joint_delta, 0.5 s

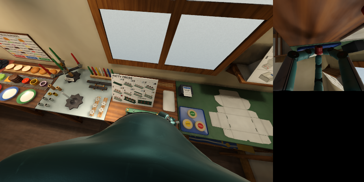R joints 34 -4 88 -33 -80 0, 330 -302 51, 39 -68 -62, 82 -5 57, 15, tips 0 -20 152, 18 10 152, -6 4 147. Torso joints 828. Base. Camera 97 11 887, 50 9 -86, 17 -99 0

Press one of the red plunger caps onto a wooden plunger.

R442446511390597440485t500510495i488492494m500500500 B500500500
